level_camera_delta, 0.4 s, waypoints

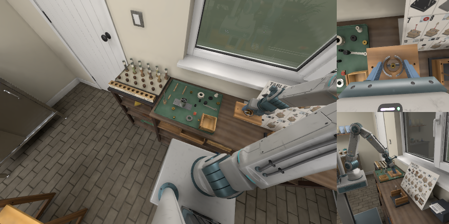R 491 581 345, 13 94 31, 92 0 -40, 61. Base. Camera 754, 0 87 50, 100 0 0

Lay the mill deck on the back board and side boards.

R626499414500500500490 B500500500
